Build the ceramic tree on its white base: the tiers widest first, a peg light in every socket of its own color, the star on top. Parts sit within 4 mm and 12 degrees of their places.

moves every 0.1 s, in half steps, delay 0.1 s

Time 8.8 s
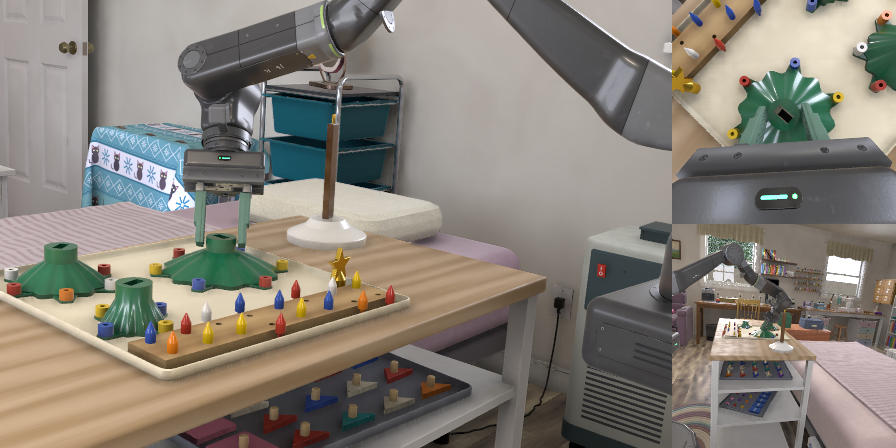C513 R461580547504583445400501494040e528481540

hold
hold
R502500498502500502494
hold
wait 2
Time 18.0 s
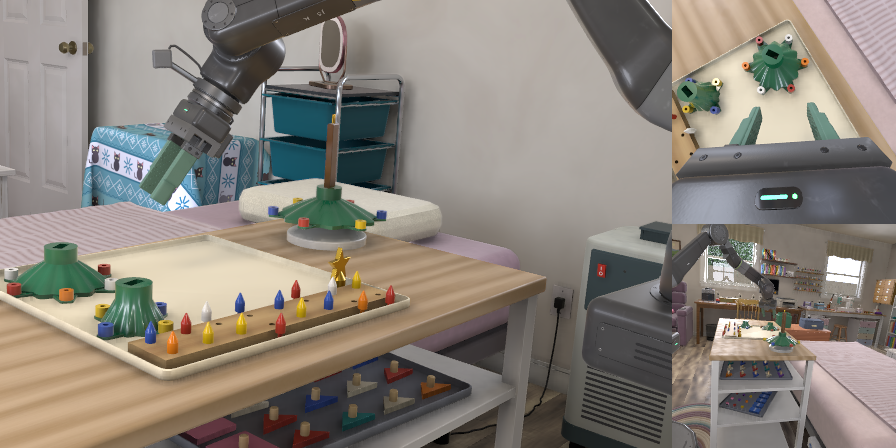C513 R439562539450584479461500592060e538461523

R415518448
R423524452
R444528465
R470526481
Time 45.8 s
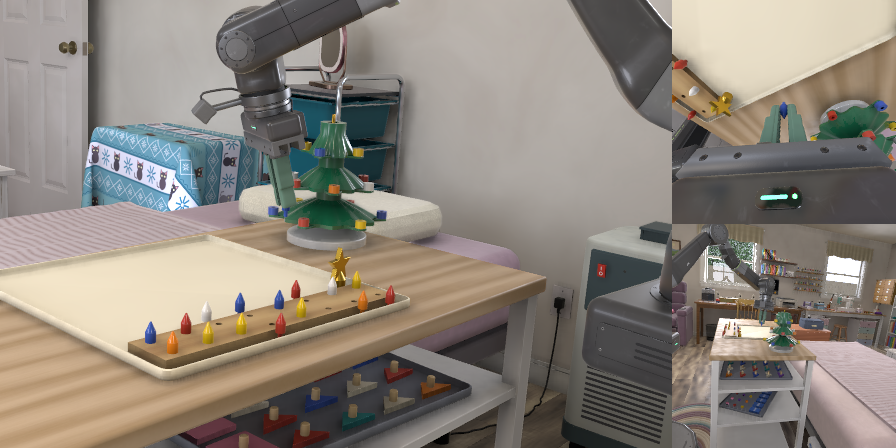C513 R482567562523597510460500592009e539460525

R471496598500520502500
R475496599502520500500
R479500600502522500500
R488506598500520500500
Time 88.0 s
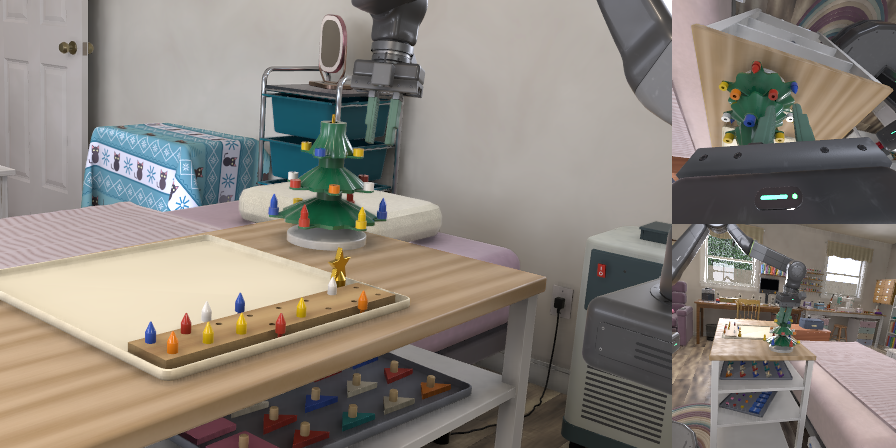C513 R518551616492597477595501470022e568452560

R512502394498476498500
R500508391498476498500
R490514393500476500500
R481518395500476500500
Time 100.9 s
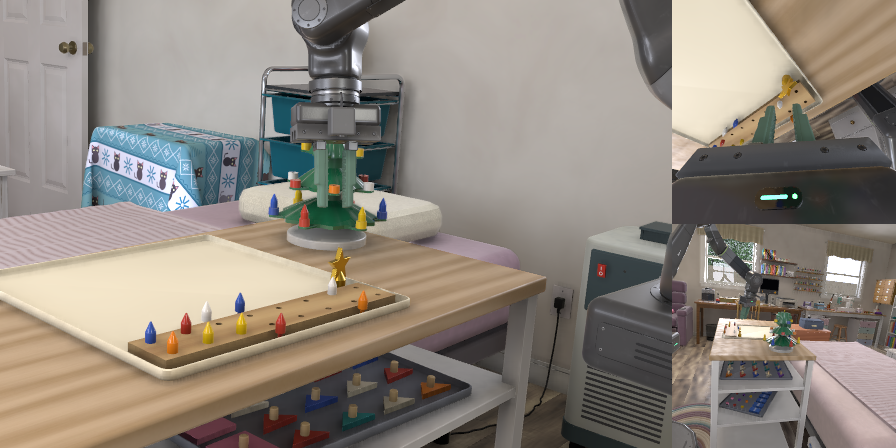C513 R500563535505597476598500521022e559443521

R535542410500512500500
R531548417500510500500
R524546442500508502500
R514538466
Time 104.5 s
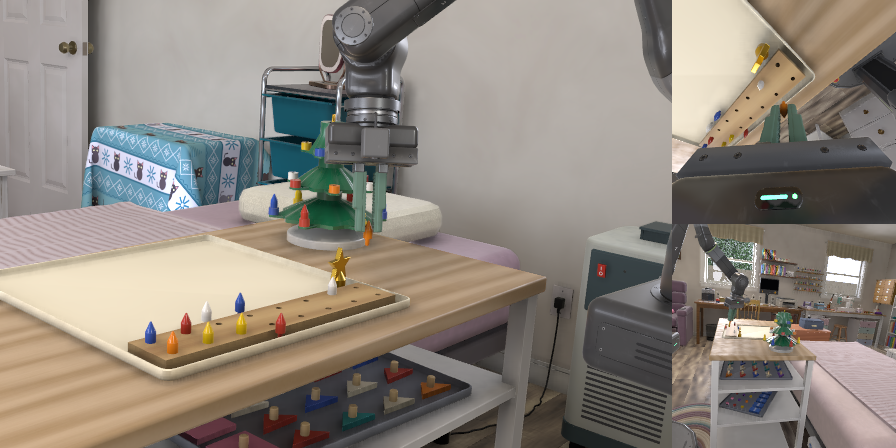C513 R510565525502597475600500509009e565439516

R506454598
R504454597
R505456595
R507456596
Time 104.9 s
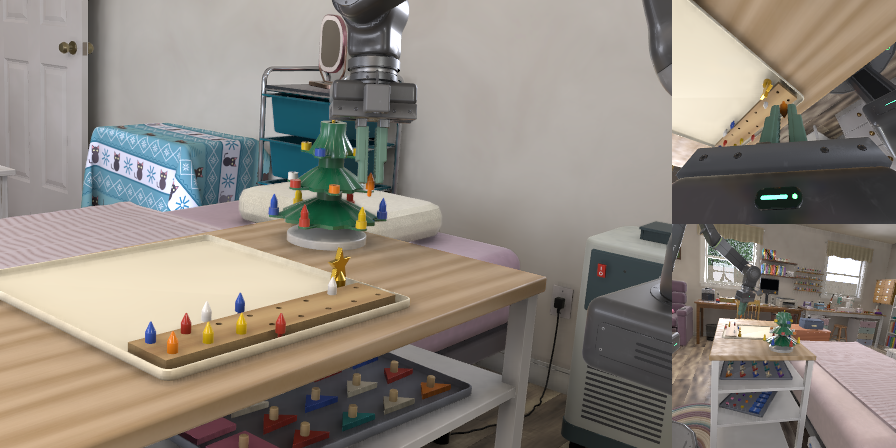C513 R510554547503597475600500509009e570438525

R506456598
R506456598
R507458596
R505458595
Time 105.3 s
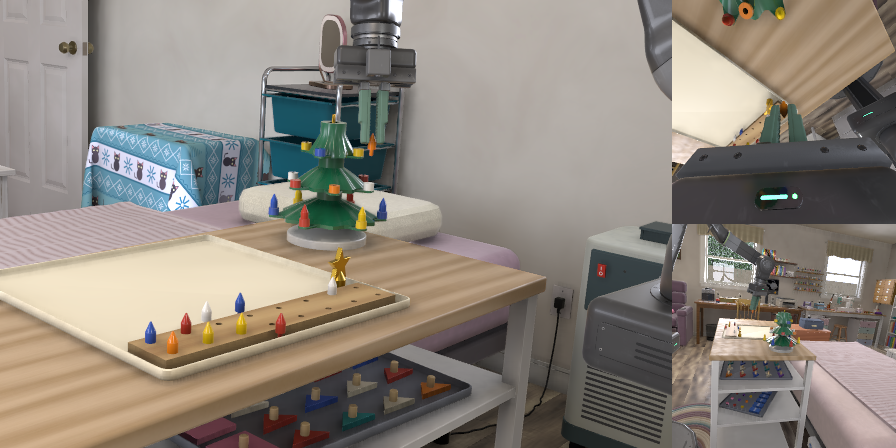C513 R511545566503597475600500509009e571439533

R502460599
R502466601
R495476601
R489486602
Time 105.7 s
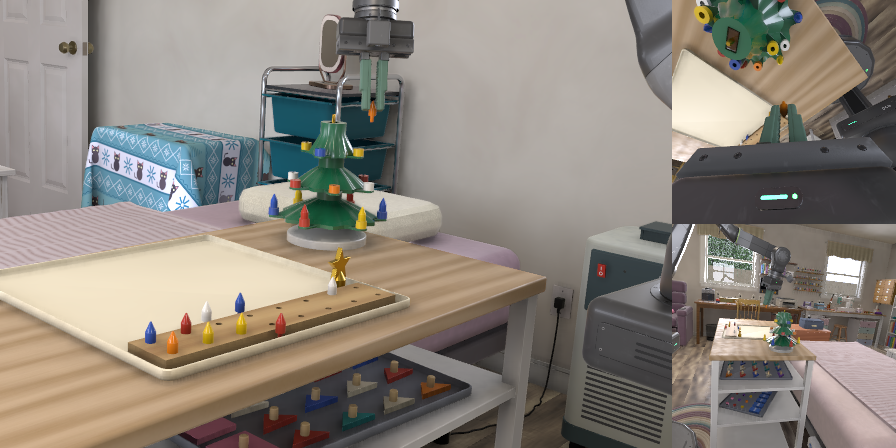C513 R512534591503597475600500509009e569443543

R481506600
R472524594
R462546584
R457564570
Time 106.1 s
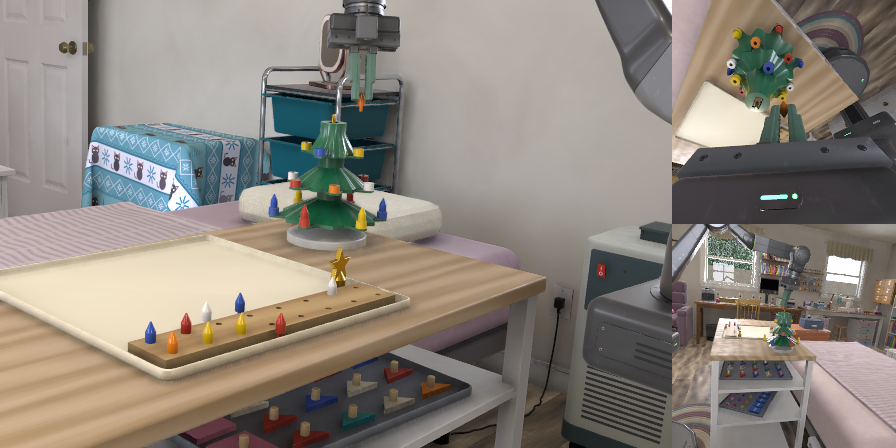C513 R507535614503597475600500509009e561455558

R458578550
R462582530
R474566504
R489544485
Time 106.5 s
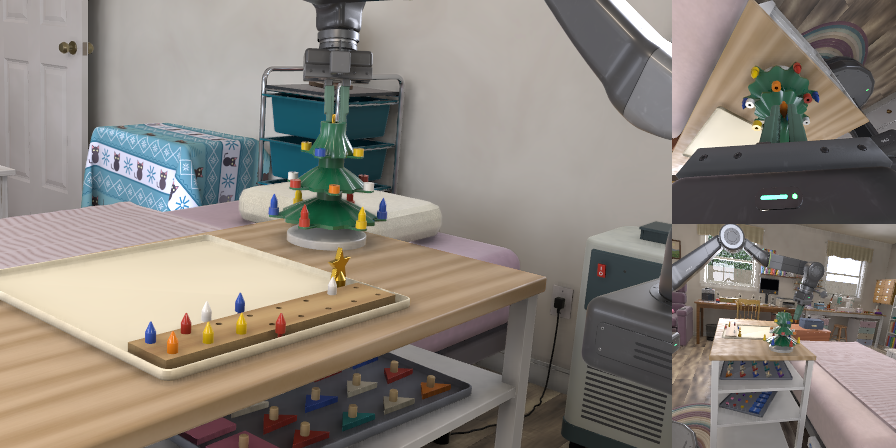C513 R498551626503597475600499510009e551472569

R500520484
hold
hold
hold
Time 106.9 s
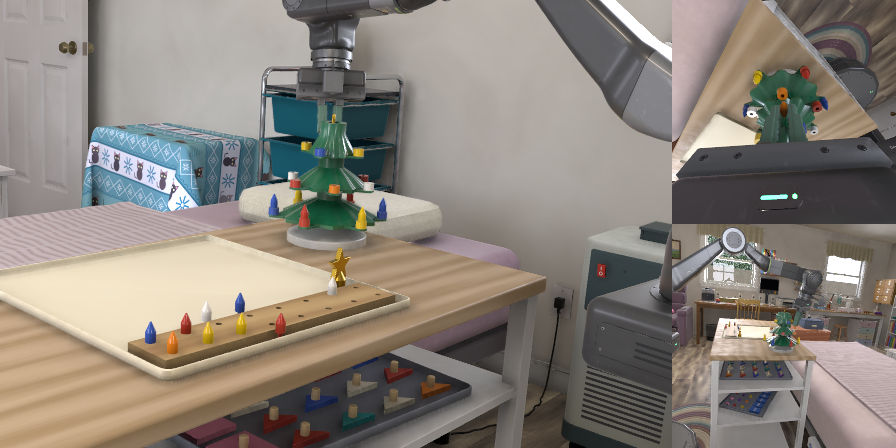C513 R496556624503597475600500510009e550473568

R500514498
R498526498
R498522498
R500510498
R502506498
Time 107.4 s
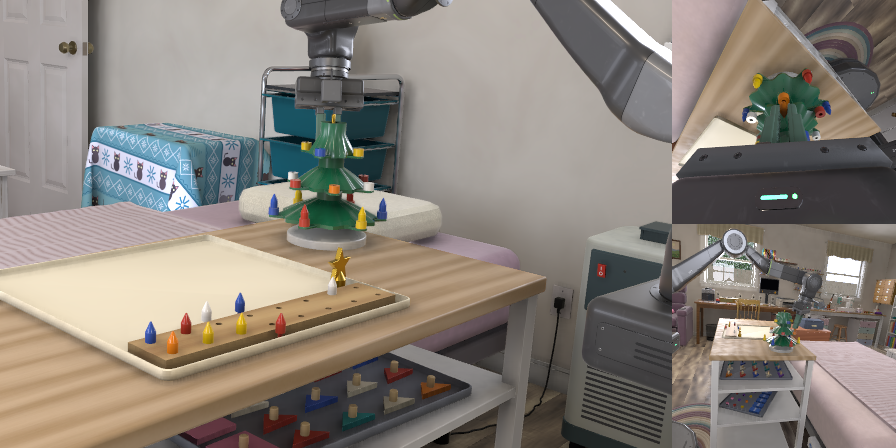C513 R496560624503597475600500509009e549474569

R502506498
R502506498
R502506498
R502506500
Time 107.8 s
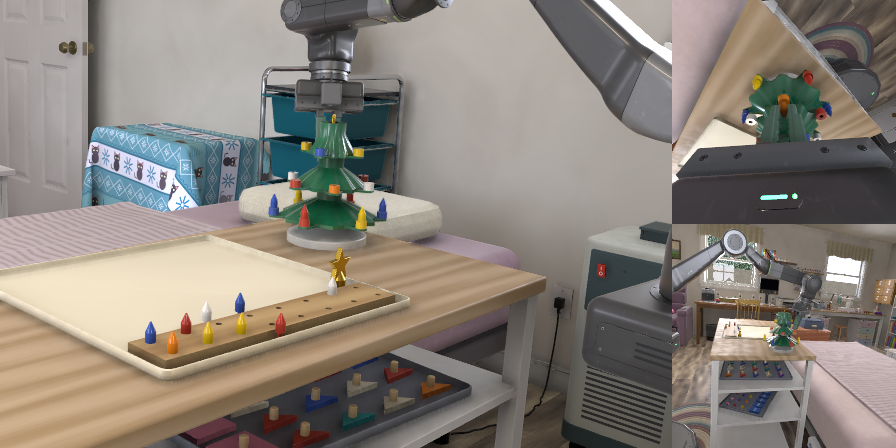C513 R496561624503597475600500509009e549474569

R502506500
R500506498
R500506498
hold
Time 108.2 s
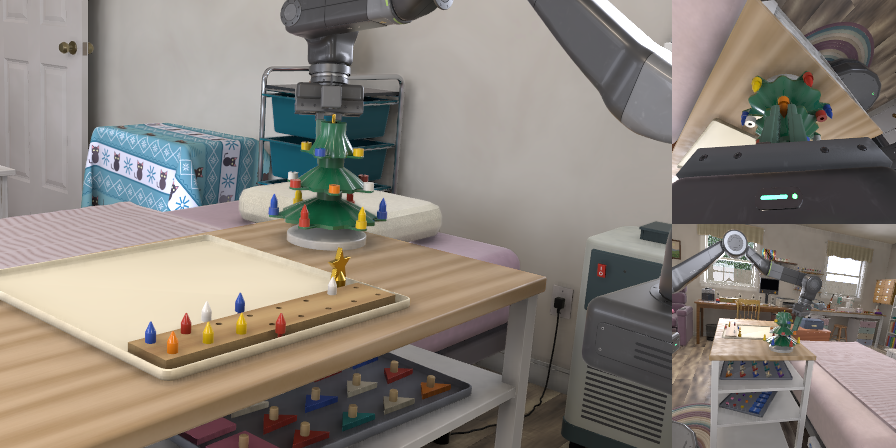C513 R496562624503597475600500509009e549475569

R502502498
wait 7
R500502498500500500512
hold
hold
hold
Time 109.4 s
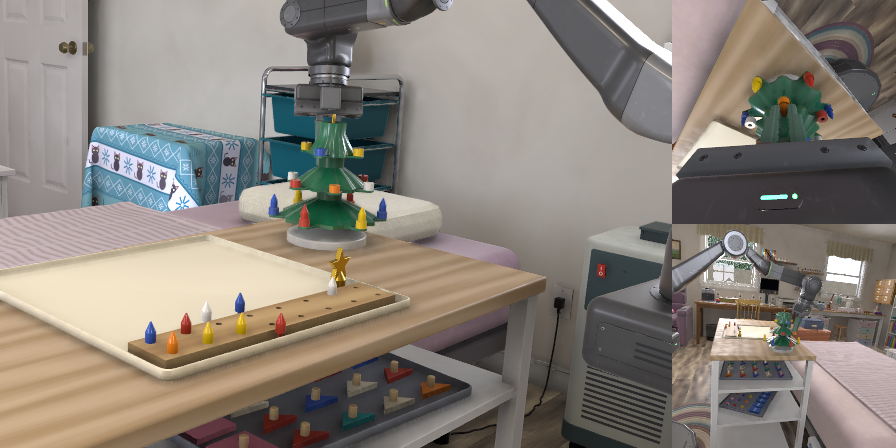C513 R496563624503597475600500509009e548475569

hold
R502500498
R502490500
R501474504
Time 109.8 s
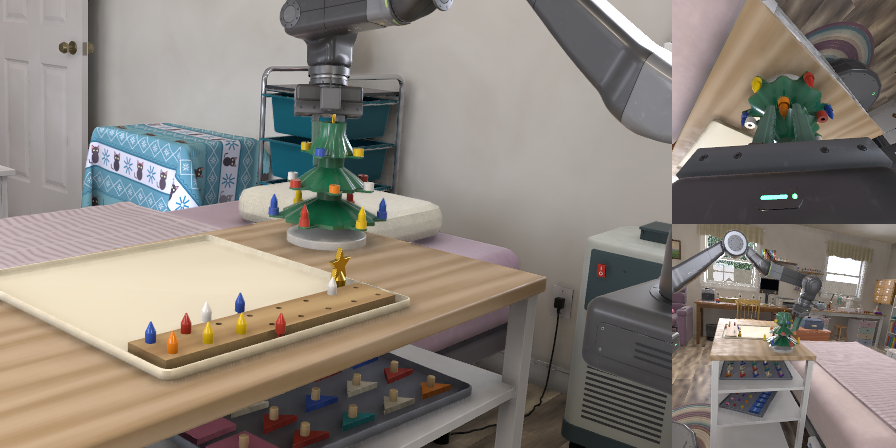C513 R496563624503597475600500510021e548475569

R493456503500502502500
R478440497500506500500
R457436482500510500500
R435446463500514500500
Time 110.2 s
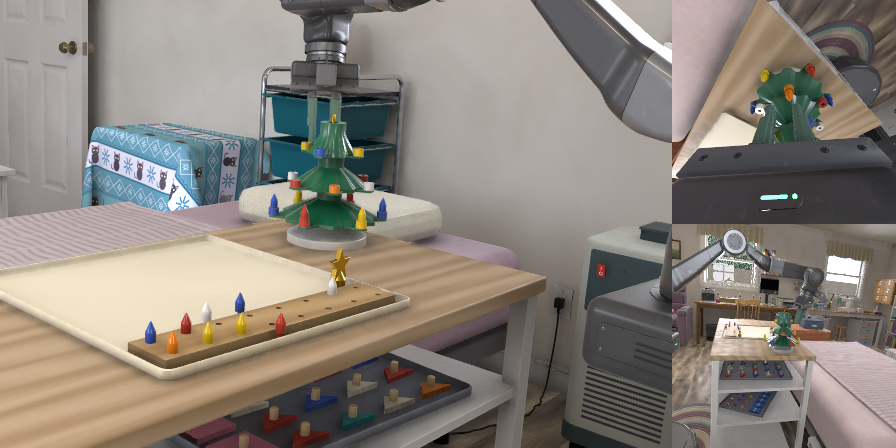C513 R492552624502597475600500506021e549474568

R427460444500518500500
R428474430500520500500
R441486419500522500500
R457498408500522500500
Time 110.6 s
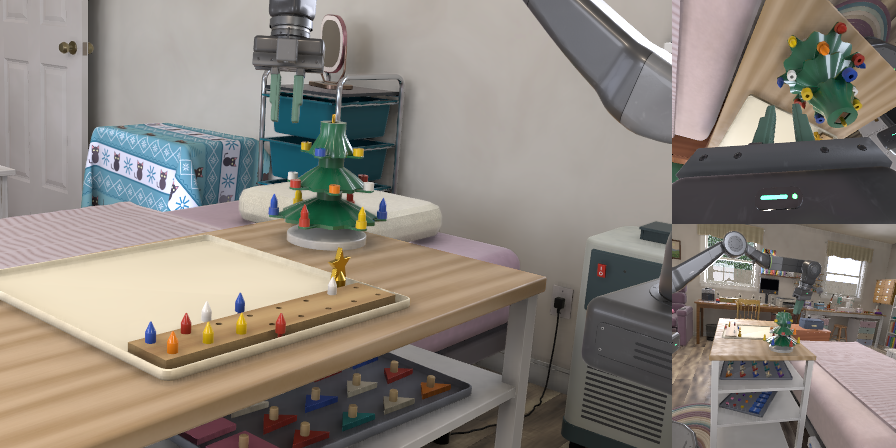C513 R478544613499597475600500494021e543474562

R476506400500522502500
R489512397500522502500
R501518398500522500500
R507522397500520500500
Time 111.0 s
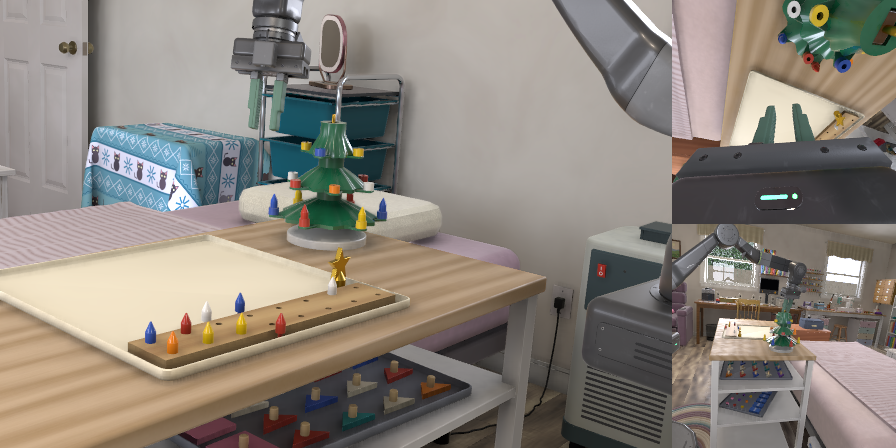C513 R471546589494597476597500475021e544464549

R511524398500518500500
R515524399500518500500
R516526401500520500500
R516526401500520500500
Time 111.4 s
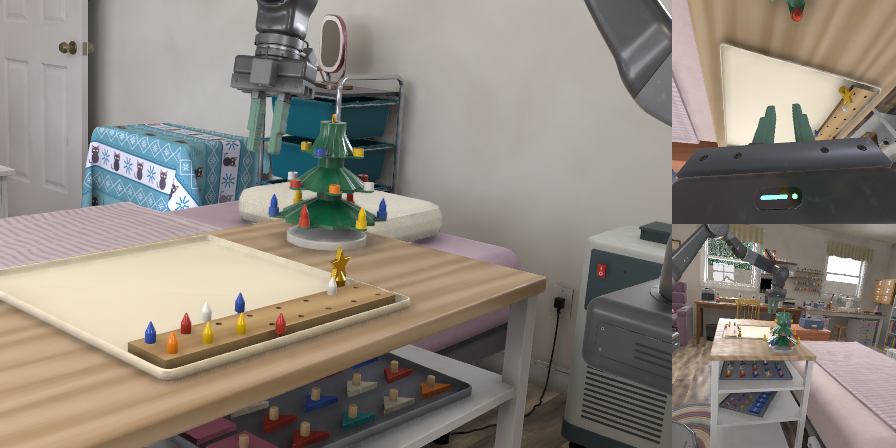C513 R473551566491597477592500461021e549454537

R517526399500518500500
R517524399500518502500
R516526401500518502500
R516526401500520500500
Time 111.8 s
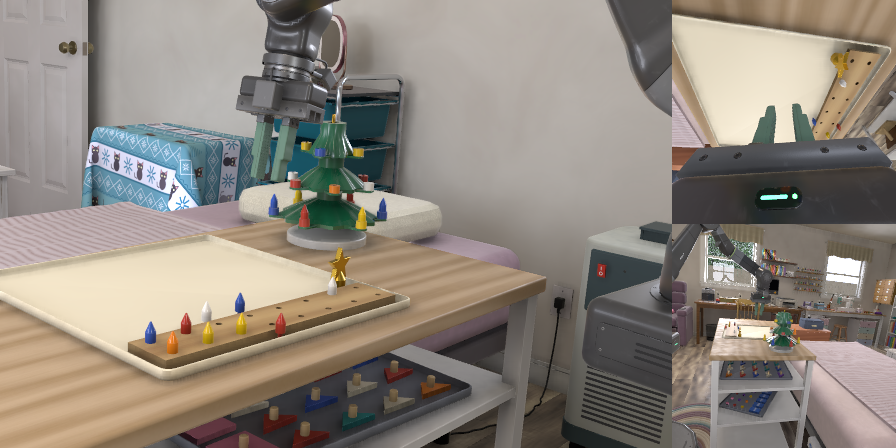C513 R476557544487597479585500448021e553448525

R516526401500520500500
R518524402498518500500
R516524401498518500500
R517526399500518500500
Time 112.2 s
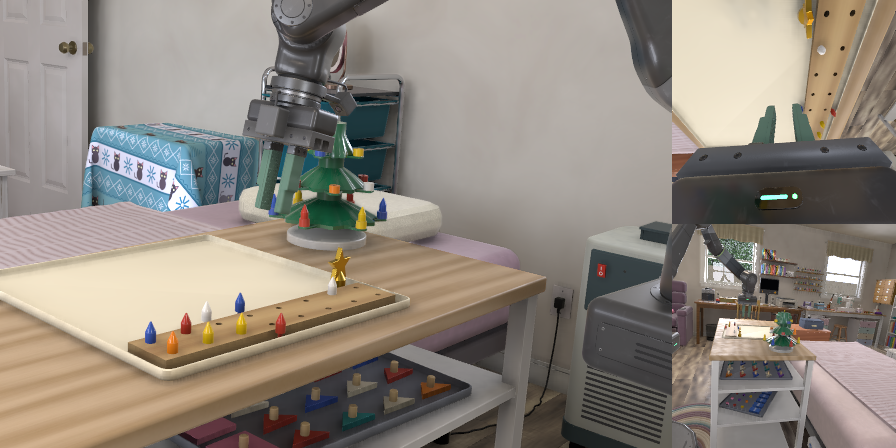C513 R480562521484597481576500435021e556445514

R517528399500518500500
R516530401500520500500
R517536406500520500500
R516540411498518502500
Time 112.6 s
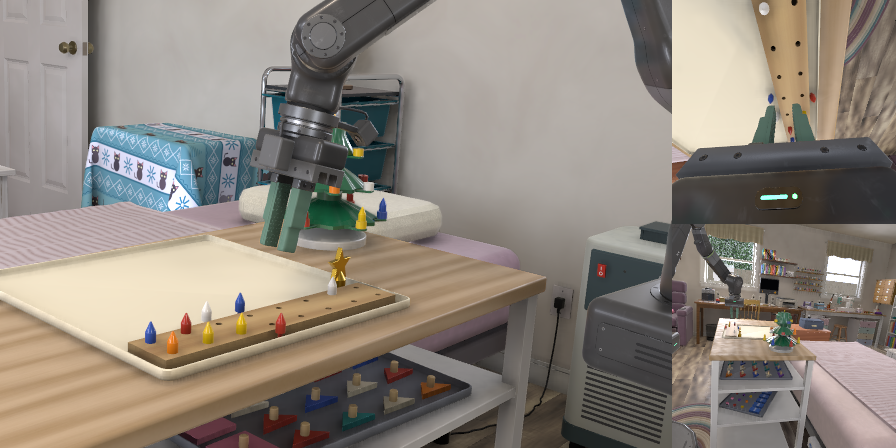C513 R483569499482597484566500425021e557444502

R512540429498514502500
R508538455500508500500
R505528477500504500500
R504512493
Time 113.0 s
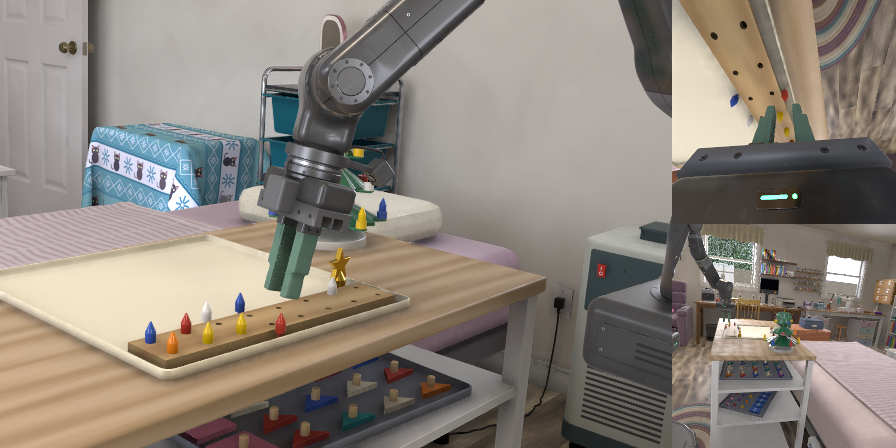C513 R485577485480597486559500419021e554447493

hold
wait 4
R502502502
hold
R502500502
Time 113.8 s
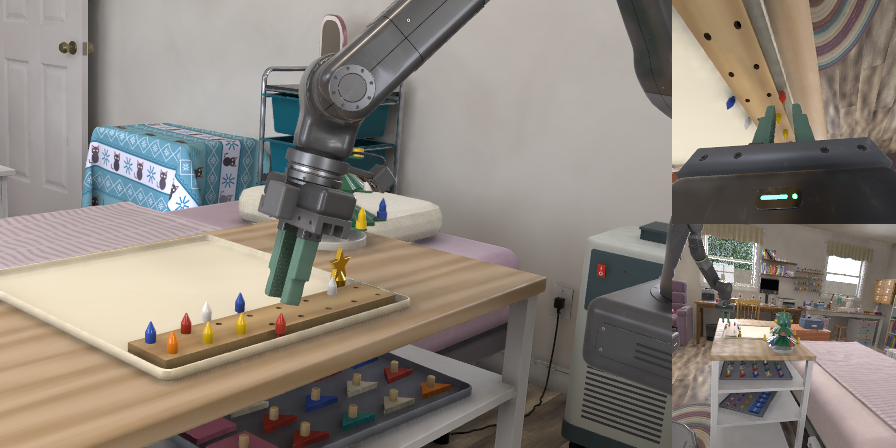C513 R485578485480597486559500419021e553448492

hold
hold
R502514500
R502526502
R502528502
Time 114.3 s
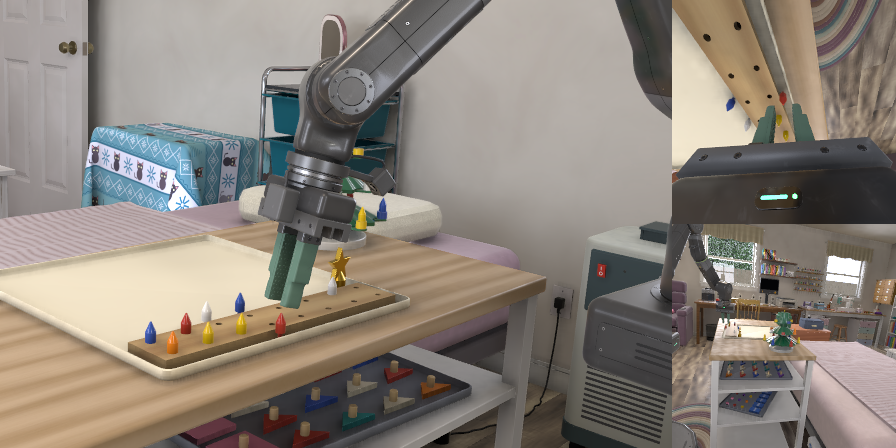C513 R485580485480597486559500419021e553448492

R502524500
R502520500
R502514500500500500487
R502508500
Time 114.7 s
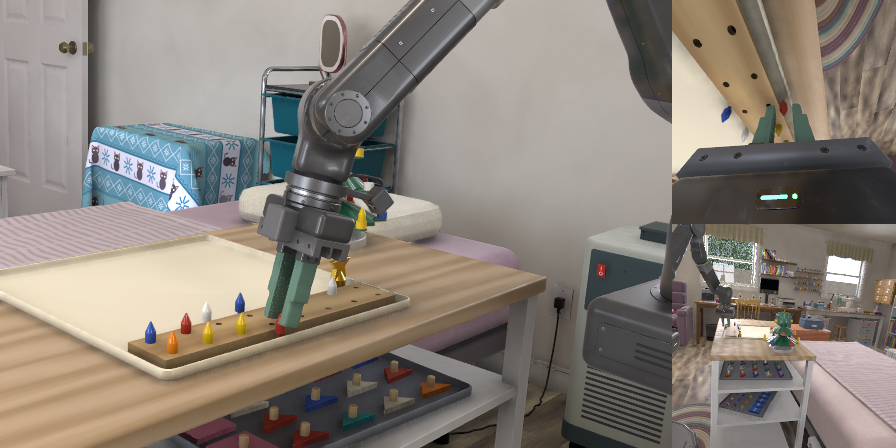C513 R485585486480597486559500419021e549451491

R502504500
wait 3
R502502500500500500497
hold
hold
R502480502
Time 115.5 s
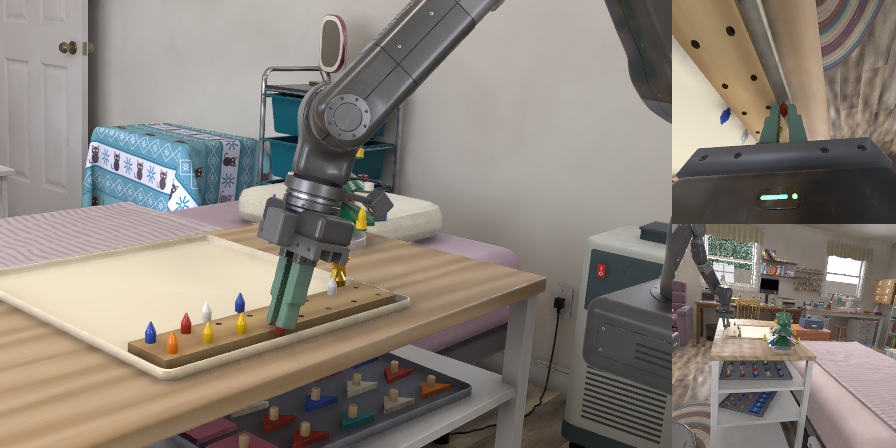C513 R485585486480597486559500419010e549452491

R503458507
R509438531
R518432557
R525438580
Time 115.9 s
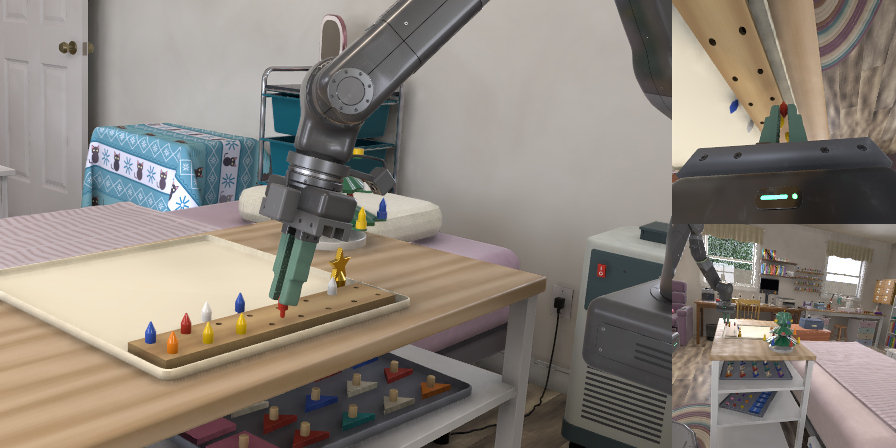C513 R486577488480597486559500419010e554447494

R529450591
R529462597
R530468601
R530472603
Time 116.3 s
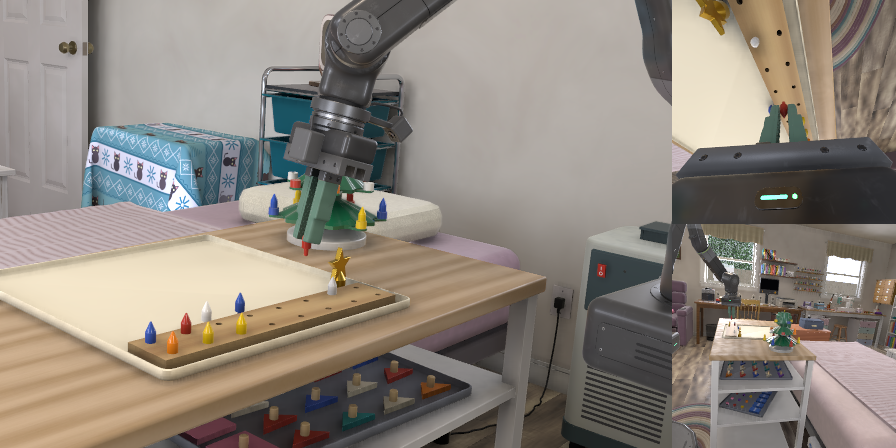C513 R491565508480597485559500419010e564439505

R532474604
R532476604
R532476604
R530474601
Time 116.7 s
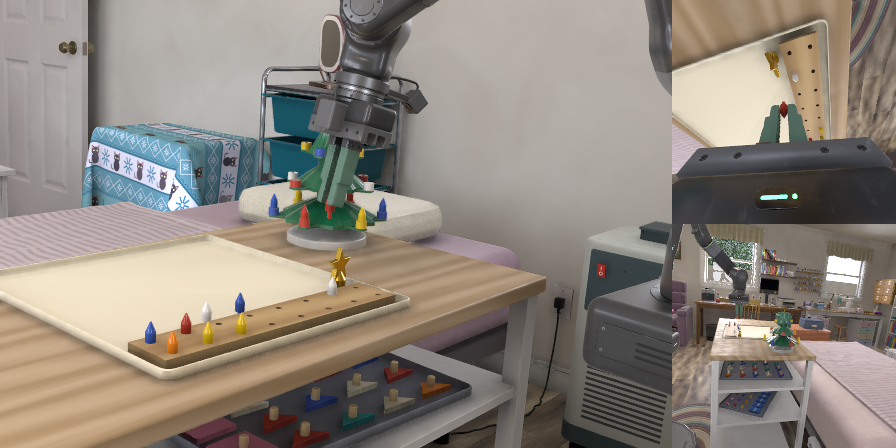C513 R498559531480597485559500419010e571436515

R530474601
R532476604
R532476604
R530474603
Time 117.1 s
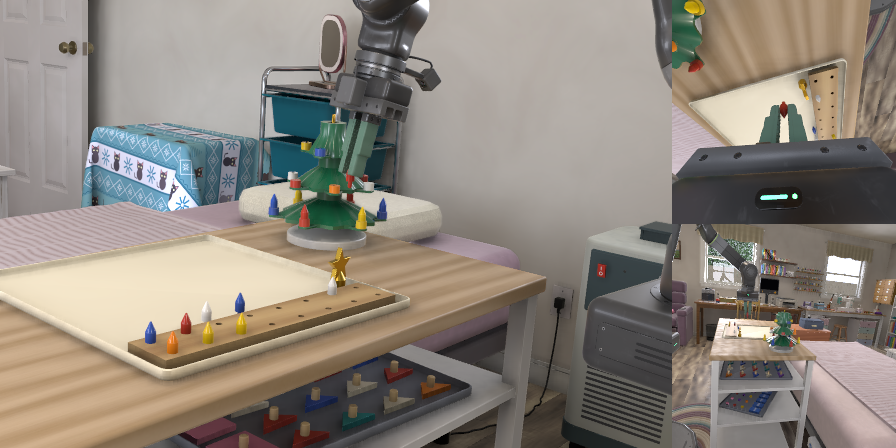C513 R504553554480597485559500419010e575435524

R530474601
R530476601
R530480603
R527482605
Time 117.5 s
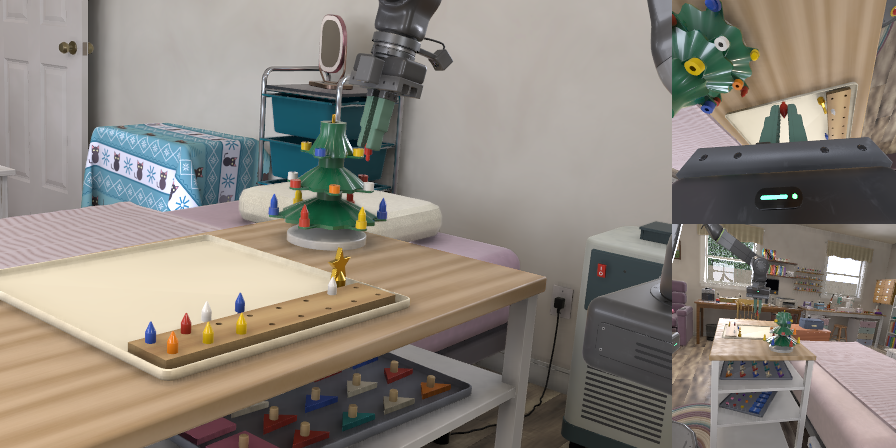C513 R511547577480597485559500419010e577436533

R523486606
R517496606
R509508605
R493532593
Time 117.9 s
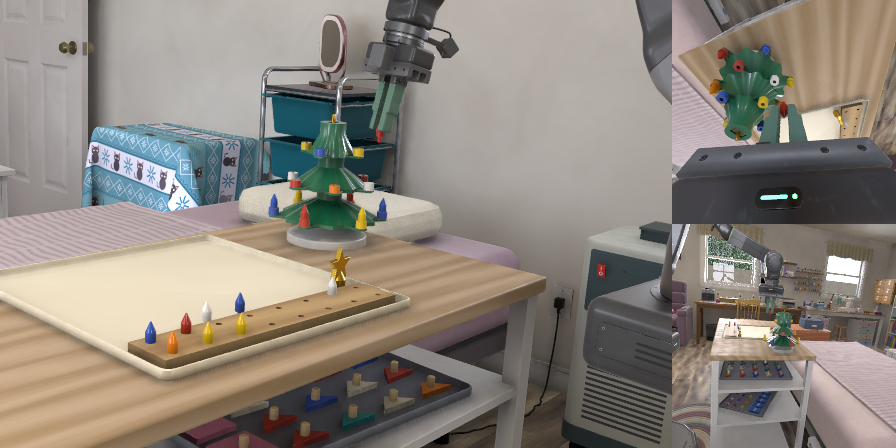C513 R516544601480597485559500419010e576440545

R479552575
R474556541
R481546512
R490526498
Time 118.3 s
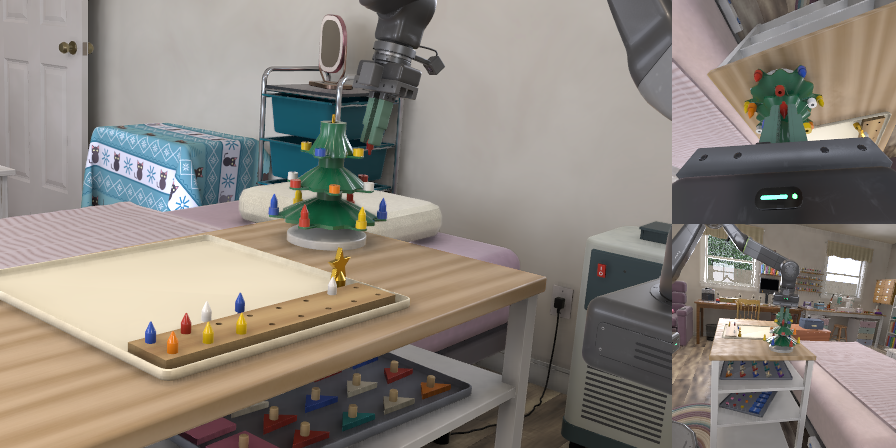C513 R512553617480597485559499419010e568450558

hold
hold
hold
hold
